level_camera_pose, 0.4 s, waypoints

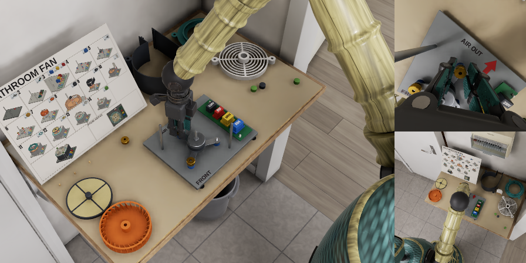R -52 1090 824, 0 100 0, 40 0 92, 26. Base. Camera 2008, 0 80 60, 100 0 0
R487772456500600500540500592026 B500500500

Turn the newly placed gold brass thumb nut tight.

R487773456500600500455500589026
